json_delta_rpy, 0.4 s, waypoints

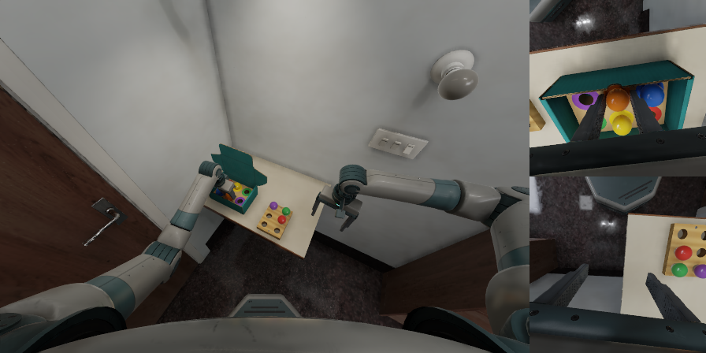R 453 -255 167, 0 0 -100, 55 83 0, 110. L 648 184 56, 21 -11 -97, 47 88 0, 45. Base. Head 0 50. Camera 133 -1 826, 64 0 -77, 0 -100 0

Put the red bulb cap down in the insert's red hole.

{"right": {"position": {"x": -0.1, "y": 0.1, "z": 0.1}}, "left": {"position": {"x": -7.0, "y": -13.9, "z": 66.7}, "rotation": {"roll": -0.1, "pitch": -0.1, "yaw": 0.1}}}
